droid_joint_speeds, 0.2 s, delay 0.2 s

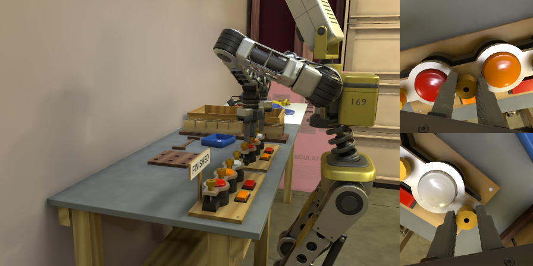R joints 113 60 -118 139 -88 77 26, 294 -204 93, 0 0 -100, 76 -65 0, 26. L joints 115 7 -115 117 -74 61 72, 298 -14 88, 0 0 -100, -47 -88 0, 25. Torso joints 408. Base. Camera 65 1339 417, 30 -93 -22, -95 -31 0

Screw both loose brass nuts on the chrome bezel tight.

[-0.02, 0.01, 0.03, 0.00, 0.00, 0.02, 0.73, 0.81, -0.07, 0.03, 0.06, 0.00, -0.05, 0.08, -0.71, 0.80, -0.002, 0.000, 0.000, 0.00]
